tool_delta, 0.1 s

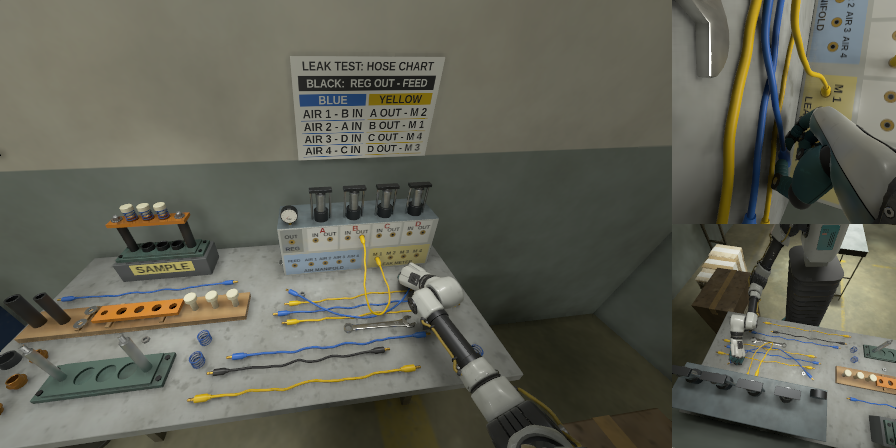R 277 652 603, 41 66 63, -84 0 55, 3, tips 17 33 108, 18 58 109, 7 44 65, -9 41 57, -21 41 52. Base. Head -22 33. Camera 1498, 0 56 83, 100 0 0

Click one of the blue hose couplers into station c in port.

R492495481500500500497t503520488i504479487m500500498r499501499l500501498 B500500500
